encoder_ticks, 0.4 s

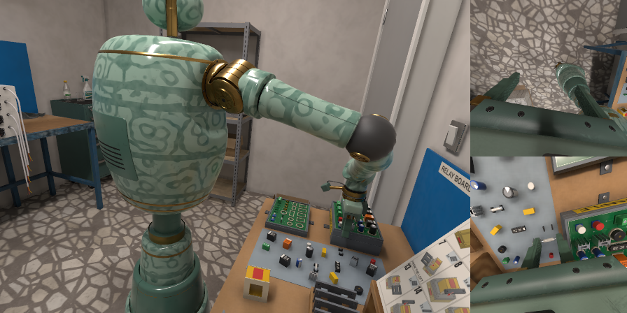R joints 36 77 -66 93 94 -70 -74, 341 -496 90, 1 -1 -100, 93 36 0, 31. L joints 106 80 -82 107 155 -141 84, 364 436 439, 0 -1 -100, 0 -100 1, 110. Torso joints 464. Base. Camera -448 -634 554, 74 59 -32, 64 -77 7
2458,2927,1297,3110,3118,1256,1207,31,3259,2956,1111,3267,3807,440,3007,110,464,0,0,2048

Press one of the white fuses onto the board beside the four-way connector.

2537,2857,1249,3218,3073,1147,1425,0,3259,2956,1112,3266,3807,439,3007,110,464,0,0,2048
